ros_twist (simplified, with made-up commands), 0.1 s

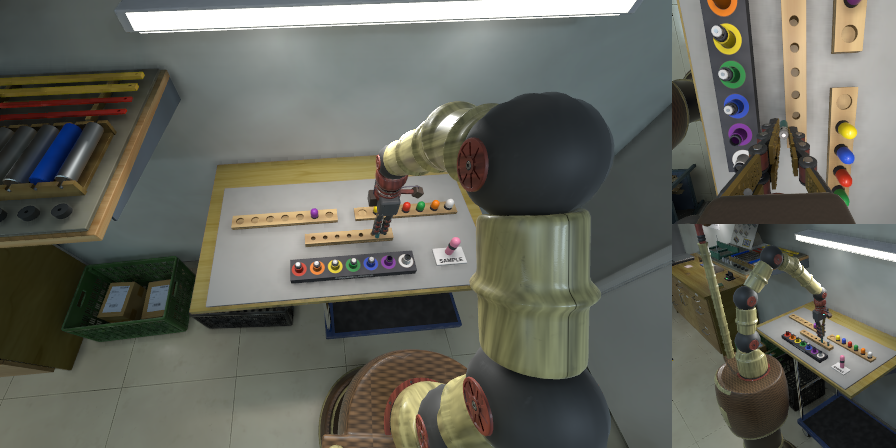R 539 77 113, 1 0 -100, 99 12 1, 11. Camera 51 196 861, 55 2 -83, 3 -100 0

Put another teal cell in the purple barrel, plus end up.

twist: {linear: {x: -0.182, y: -0.072, z: 0.050}, angular: {x: -0.08, y: 0.02, z: 0.01}}
gripper: {position: 0.000}
